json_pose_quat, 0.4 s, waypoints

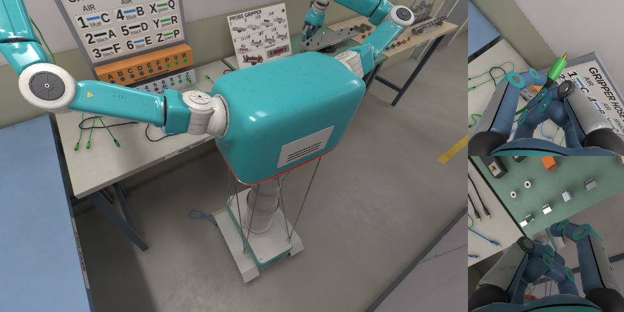R 400 -404 1118, 19 7 -98, -92 -33 -20, 0, tips 0 17 96, 15 0 123, 0 -16 69, -15 0 123. L 482 608 1386, 78 21 -59, 57 16 81, 0, tips 0 -17 96, 7 0 121, 0 16 69, -7 0 121. Base. Camera -424 404 1597, 55 -29 -78, -45 -89 1
{"right": {"position": [0.400, -0.404, 1.118], "rotation": [0.083, -0.813, 0.573, -0.058], "gripper": 0.000, "thumb": [0.000, 0.017, 0.096], "index": [0.015, 0.000, 0.123], "middle": [0.000, -0.016, 0.069], "ring": [-0.015, 0.000, 0.123]}, "left": {"position": [0.482, 0.608, 1.386], "rotation": [0.276, 0.539, 0.711, 0.359], "gripper": 0.000, "thumb": [0.000, -0.017, 0.096], "index": [0.007, 0.000, 0.121], "middle": [0.000, 0.016, 0.069], "ring": [-0.007, 0.000, 0.121]}, "base": [0.000, 0.000, 0.000]}

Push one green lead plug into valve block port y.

{"right": {"position": [0.401, -0.404, 1.118], "thumb": [0.000, 0.023, 0.084], "middle": [0.000, -0.017, 0.077]}, "left": {"thumb": [0.000, -0.024, 0.085], "index": [-0.005, 0.000, 0.113], "middle": [0.000, 0.017, 0.076], "ring": [0.005, 0.000, 0.113]}}
